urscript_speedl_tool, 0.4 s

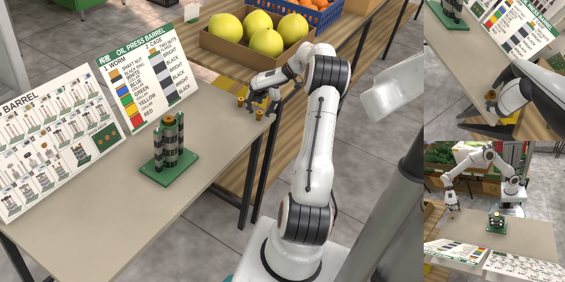R 240 916 1199, 0 100 0, -97 0 24, 26, tips 21 33 176, 21 99 178, 9 62 105, -14 57 94, -30 56 85. Base. Camera 959, 4 67 74, 100 -6 0

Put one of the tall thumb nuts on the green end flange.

speedl(in_tool([0.001, 0.000, 0.004, 0.00, 0.00, 0.00]), a=5)
rq_move(211)
set_thumb([0.000, 0.006, 0.002])
set_index([-0.001, -0.006, 0.001])
set_middle([0.000, 0.000, 0.000])
set_ring([0.000, 0.000, 0.000])
set_little([0.000, 0.000, 0.000])
set_base([0.000, 0.000, 0.000])
